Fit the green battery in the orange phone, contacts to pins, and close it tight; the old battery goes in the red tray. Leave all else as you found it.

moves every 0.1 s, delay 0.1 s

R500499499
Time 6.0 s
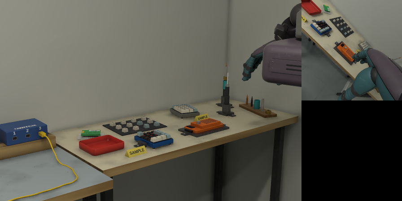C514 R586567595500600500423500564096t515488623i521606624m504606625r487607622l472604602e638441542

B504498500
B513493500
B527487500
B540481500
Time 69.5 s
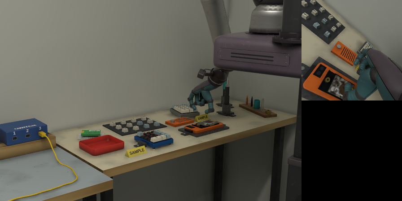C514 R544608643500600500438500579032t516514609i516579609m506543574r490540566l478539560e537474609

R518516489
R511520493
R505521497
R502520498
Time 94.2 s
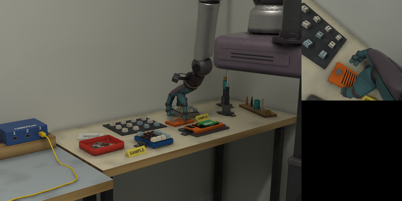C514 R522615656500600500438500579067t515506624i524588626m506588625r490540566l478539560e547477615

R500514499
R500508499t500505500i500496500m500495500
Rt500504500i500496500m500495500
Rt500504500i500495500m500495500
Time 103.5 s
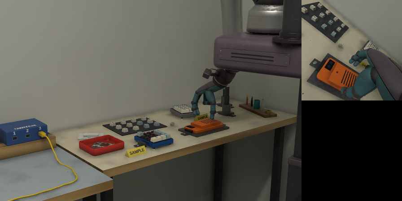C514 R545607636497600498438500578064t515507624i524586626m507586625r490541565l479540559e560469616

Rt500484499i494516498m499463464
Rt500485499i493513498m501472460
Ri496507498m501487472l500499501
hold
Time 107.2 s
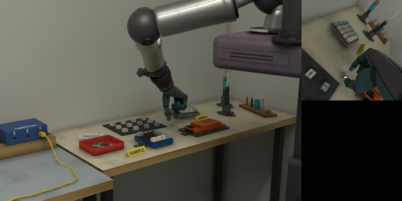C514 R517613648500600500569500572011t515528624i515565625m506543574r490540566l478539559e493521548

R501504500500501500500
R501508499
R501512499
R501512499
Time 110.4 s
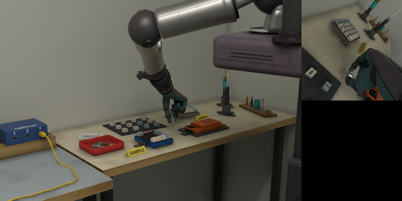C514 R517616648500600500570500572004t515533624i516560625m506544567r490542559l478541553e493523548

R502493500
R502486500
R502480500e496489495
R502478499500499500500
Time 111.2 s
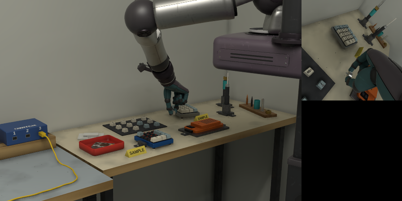C514 R518607647500600500561500579004t515533624i516560625m506544567r490542559l478541553e491515547

R514498493500473500500
R513499493500475499500e539395597
R510496494501477499500e556407600
R505494496501478499500e561434585
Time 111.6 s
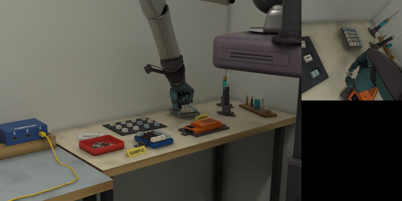C514 R523608645500600499537501593004t515533624i516560625m506544567r490542559l478541553e494489564

R503494496501478500500e557457566
R505496494501473501500e558470559
R509496492500468501500e563478556
R511496491500462502500e566483553
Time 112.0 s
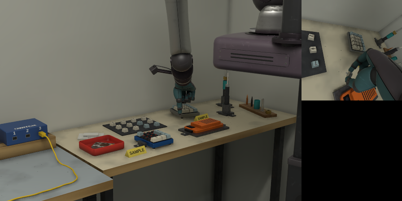C514 R525606643502600500507500600004t515533624i516560625m506544567r490542559l478541553e518470593

R512496490500460502500e567488547
R513497489499458502500
R513498488499458501500
R514497489499458501500t501504499
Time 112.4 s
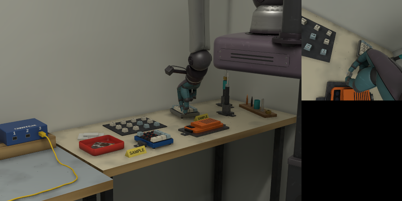C514 R528605641500600501468500595004t515533624i516560625m506544567r490542559l478541553e533467604

R515498488500459500500
R516498488500459500500
R517499488499458500500
R517498489499458500500e553500513
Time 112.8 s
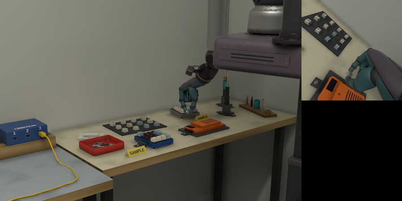C514 R531604638500600501430499571004t515533624i516560625m506544567r490542559l478541553e552465612

R517498489499458500500e543501509
R517498489500459499500
R517499488500459499500
R516499489500461499500
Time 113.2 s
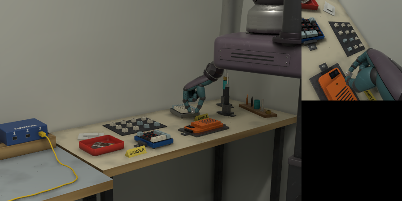C514 R536603635499600501406499533004t515533624i516560625m506544567r490542559l478541553e566465615

R515499489499464499500
R511499491499474499500
R507499494499485499500
hold
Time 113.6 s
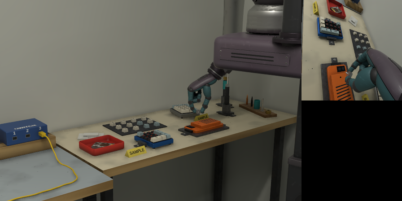C514 R540602632500600501400500496004t515533624i516560625m506544567r490542559l478541553e565466615

hold
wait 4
R499499499
R498499499
hold
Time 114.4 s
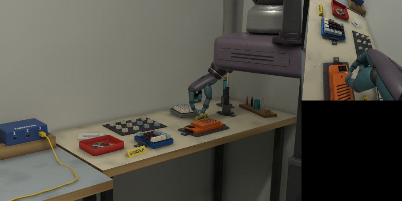C514 R540602632500600500400500494004t515533624i516560625m506544567r490542559l478541553e564466615

hold
hold
R501500497507497501500
R501501496515495502500
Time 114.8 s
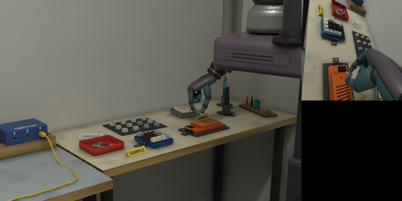C514 R540602632500600500400500494004t515533624i516560625m506544567r490542559l478541553e564466615

R502502495522493502500
R502502495525492503500
R502502494526491503500
R501502494526491504500
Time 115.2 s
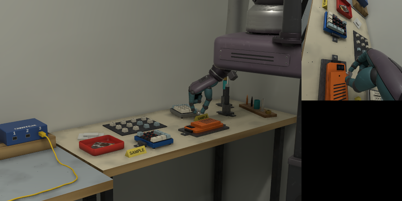C514 R540603632496597526401499486004t515533624i516560625m506544567r490542559l478541553e573465616

R502503495527491505500
R502503496527491505500
R503504497527491506500
R503504496527492506500
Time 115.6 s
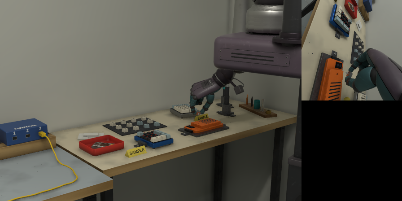C514 R540604631487585551403499476004t515533624i516560625m506544567r490542559l478541553e577471618

R503504496527492507500
R503504496526491508500
R503504497526491509500
R503504497526491509500
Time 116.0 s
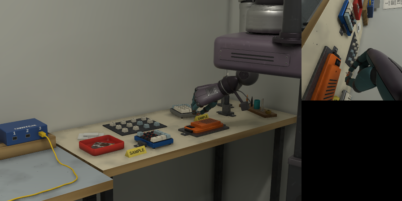C514 R540604631476568569405500468004t515533624i516560625m506544567r490542559l478541553e580478620

R502505497526492510500
R502505497525492510500e521546502
R502506497524492511500
R503506498522492510500
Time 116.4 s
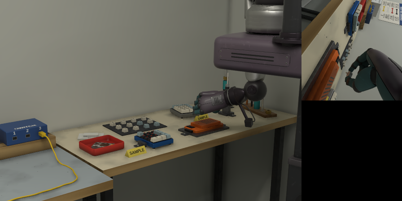C514 R540605631462541583409500458004t515533624i516560625m506544567r490542559l478541553e587496622

R502508498516494508500
R501511499
R500513499
R500513499
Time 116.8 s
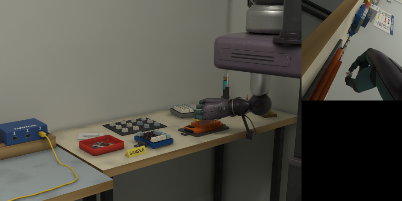C514 R540607631455526585411500454004t516533624i516560625m506544567r490542559l478541553e590504621

R500510498
hold
R500502499
hold
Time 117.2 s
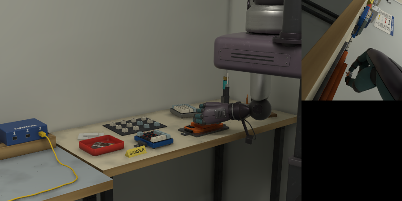C514 R540610631455526586411500454004t516533624i516560625m506544567r490542559l478541553e590508621

hold
R501501498504500501500
R501502497507500503500
R502504496510500505500
R502504497511500506500
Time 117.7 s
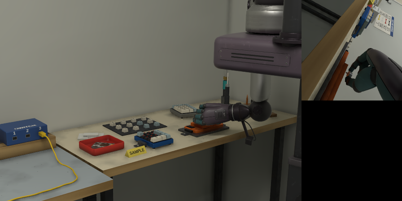C514 R540611631455523586411500454004t516533624i516560625m506544567r490542559l478541553e590510621

R502503497509500505500
hold
hold
hold
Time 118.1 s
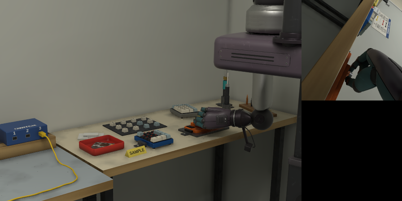C514 R541611631454512588411500454004t516533624i516560625m506544567r490542559l478541553e592517619

hold
R500500499
R499501498
R499502498
hold
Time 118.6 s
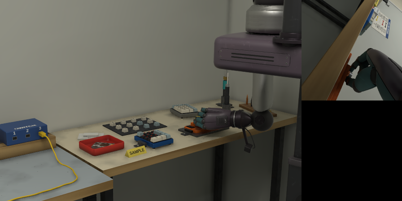C514 R541612630454511588411500454004t516533624i516560625m506544567r490542559l478541553e592517619

R500502499
hold
R501502499
R501502499
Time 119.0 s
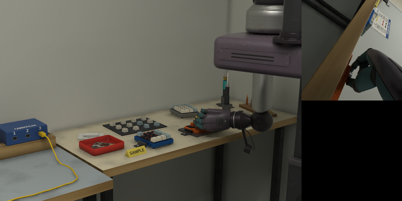C514 R541613630454511588411500454004t516533624i516560625m506544567r490542559l478541553e592518619

R500502499
R500502499
hold
hold
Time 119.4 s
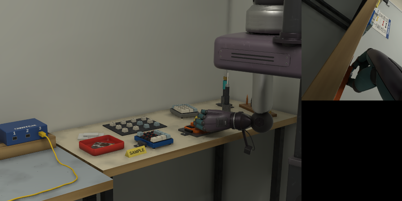C514 R541613630454511588411500454004t515533624i516560625m506544567r490542559l478541553e592519619

hold
Rt500502500i500498500
Rt500501500i500499500
Rt500499500i500501500
Rt500497500i500503500
Rt500496500i500505500
hold
Rt501497500
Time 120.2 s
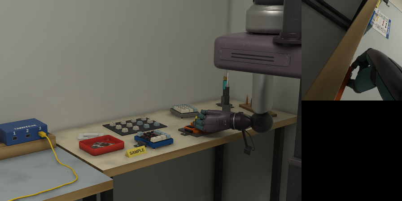C514 R541613630454511588411500454009t515530624i516564625m506544567r490542559l478541553e592519619

hold
Rt501498500
hold
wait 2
R500493500t501499500
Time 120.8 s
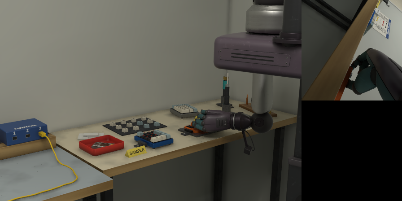C514 R541613630454511588411500454012t515528624i516565625m506544567r490542559l478541553e592519619

R500487500
R500481500
R500479500499500499500t500499500i500501500m500500502r500499503l500499502
R500481500490500495500i499502500m500501504r500498503l500499504
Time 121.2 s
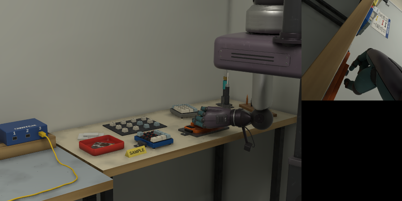C514 R541609630454512588411500454013t516527624i516566625m506543567r490541560l478541554e592514620

R500485501481500490500i499502500r500498503l500500503e490451507
R499489501472500485500t499499501m500501504r500499503l500500503
R499491501468500483500m500500502
R499492502466500482500m500500502r500500502
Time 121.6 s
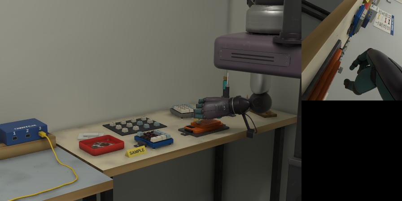C514 R540606631456534583411500454016t515525624i515568625m506544571r490539563l478540558e589503622

R499492502465500482500m500500502r500501502l501499502
R499492503465501481500
R498493504465501481500m500500502
R498494505465501481500
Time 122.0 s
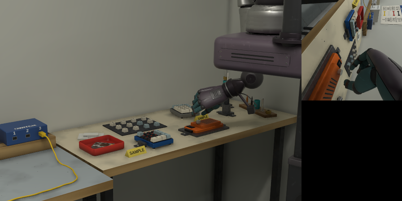C514 R540605631466570563412500453016t515525625i515568625m506544573r491540566l479539560e578482621

R498494505465501481500
R498495505465501481500
R498496506465501481500
R498497506467501482500
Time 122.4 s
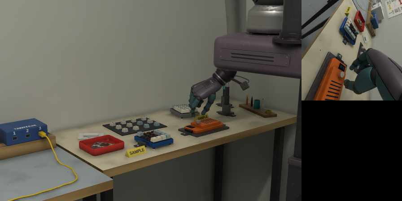C514 R540605631485595527412500453016t515525625i515568625m506544574r491540566l479539560e559470616

R498497505471501484500
R499498502480501488500
hold
R501499499495500497500
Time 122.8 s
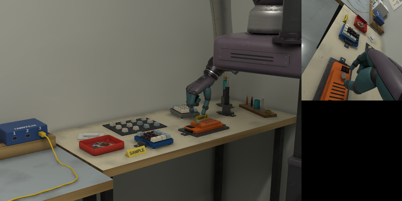C514 R540605632499600503411500454016t515525625i515568625m506544574r491540566l479539560e550473614

hold
hold
hold
hold
Rt500499500i500502501m500500501
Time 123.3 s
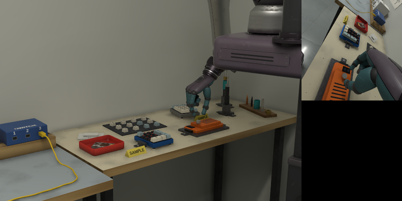C514 R540605632501600500411500453016t515525625i515568625m506544574r491540566l479539560e548474614

Rt500491501i500512502m499501510
Rt500478502i504524502m498513534
Rt500469500i504527500m498541547
Rt500472497i507524497m500554538
Ri506515497m502548516
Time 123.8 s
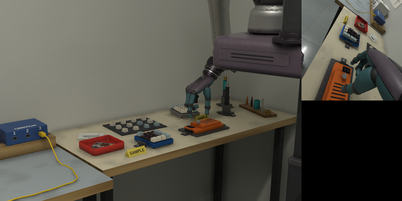C514 R540605632501600500411500453055t515504627i518591628m505557609r491540566l479539560e548474614

Rm502527502
hold
hold
R500500499500493500500t500511501i500485501m500488500
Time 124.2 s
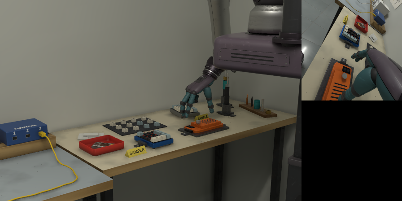C514 R540605632501600500411500453096t515488623i524606624m506605625r491540566l479539560e548474614

R500501499500485500500m500488500
R500502499500477500500t500514501i500487500m500488500
R500503499500474500500t500512500i500489500m500488500
R500503499500473500500t500512500i500488500m500488500
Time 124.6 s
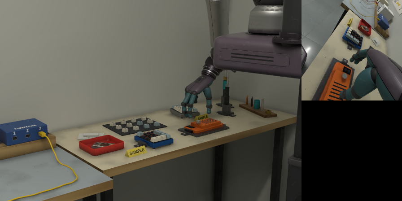C514 R540605632500600500418500443078t515500624i524591625m506594625r491540566l479539560e546475614

R500503499500473500500t500512500i500488500m500488500
R500502500500472500500t500511500i500488500m500488500
R501502500500472500500t500510500i500488500m500488500
R501502500500472500500t500509500i500495500m500489500
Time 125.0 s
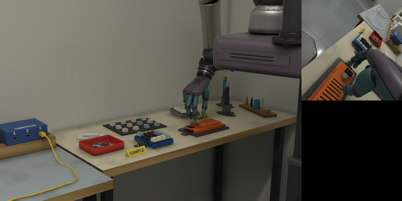C514 R540606632500600500442500419044t515516625i524574625m506577626r491540566l479539560e540480613

R500502499500473500500t500509500i500496500m500494500e487510496
R500503499500473500500t500503500i500498500m500496500
R500503499500473500500t500504500
R500502500500472500500t501504499i500497499m500497499l500500499
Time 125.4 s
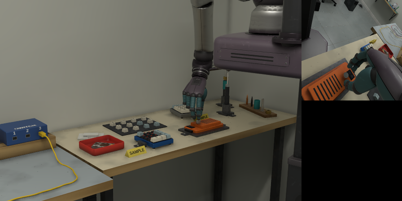C514 R540607632500600500465500406029t515524625i524568626m506568626r491540566l479539560e537482612

R500502500500472500500t500501500i500499500m500499500l500500499
R500502499500472500500t500501500m500501500l500499500e476512488
R500503500500473500500t500499500m500501500l500500501
R500503499500473500500e469515481
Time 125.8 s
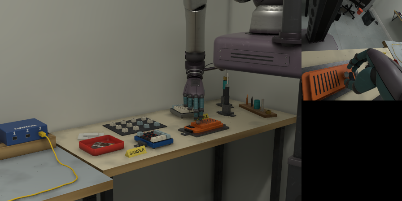C514 R540608632500600500499500400025t515526624i524567625m506567625r491540566l479539559e529486608

R501503499500473500500
R500504499500472500500e467518477
R501504500500472500500e469517476
R500506500500472499500e470518475
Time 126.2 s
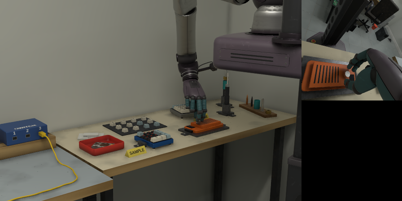C514 R540609632500600500525500403026t515526624i524567625m506567625r490540566l479539560e523489603

R500505500500474499500e474516477
R501504499500482499500e482512483
R501502499500490500500e490506490
hold
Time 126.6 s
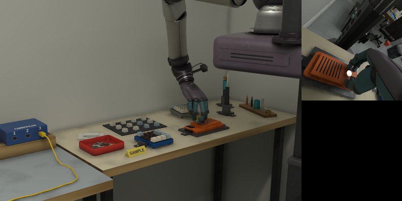C514 R539611632501600500551499414026t515526624i524567625m506567625r490540566l479539560e514494596

hold
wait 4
R502499500
hold
hold
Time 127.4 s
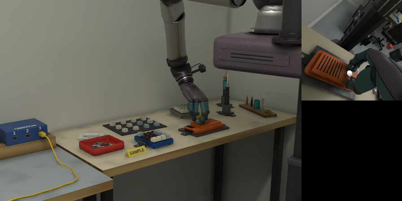C514 R540611632500600500554499416026t515526624i524567625m506567625r490540566l479539560e513495595

Re496505496
Re490513490
hold
hold
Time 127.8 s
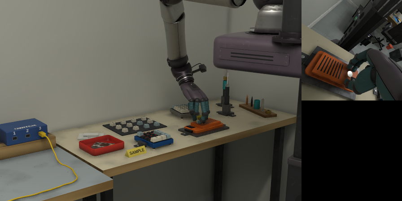C514 R540611632501600500554499416026t515526624i524567625m506567625r490540566l479539560e512496594

hold
hold
hold
R500501500t500504500i500495500m500495500
R500501500501500501500
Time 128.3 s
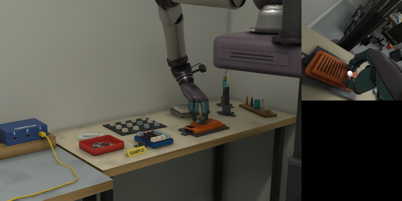C514 R540611632501600500554499416026t515526624i524567625m506567625r490540566l479539560e510498593

Rt500504500i500494500m500495500
Rt500504500i500494500m500495500
R501500499i500494500m500495500
R500500500500502500500t500503500i500499499m500501500
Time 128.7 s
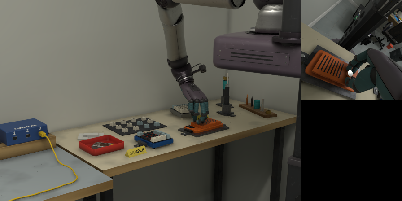C514 R540611632500600500554500416015t515531624i524561626m506562625r490540566l479539560e510498593

R500500500500512500500t500504500i500501499
R501500501500524500500
R502500500500533500500t499500500i499499500m500499500
R502500499500538500500t500503499i499496499m500496499l500500499
